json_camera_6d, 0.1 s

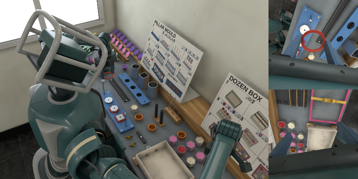R 270 275 832, 2 75 66, -66 50 -55, 110. L -144 -83 1325, 2 74 67, 74 -46 49, 58. Base. Camera 992, -1 -75 -66
{"right": {"position": [0.270, 0.275, 0.832], "rotation": [0.749, 0.429, -0.505, -0.663, 0.503, -0.555], "gripper": 0.110}, "left": {"position": [-0.144, -0.083, 1.325], "rotation": [-0.675, -0.484, 0.556, 0.737, -0.464, 0.491], "gripper": 0.058}, "base": [0.000, 0.000, 0.000]}

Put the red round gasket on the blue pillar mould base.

{"right": {"position": [0.270, 0.275, 0.832], "rotation": [0.749, 0.429, -0.505, -0.663, 0.503, -0.555], "gripper": 0.110}, "left": {"position": [-0.146, -0.035, 1.321], "rotation": [-0.515, -0.564, 0.646, 0.857, -0.350, 0.378], "gripper": 0.048}, "base": [0.000, 0.000, 0.000]}
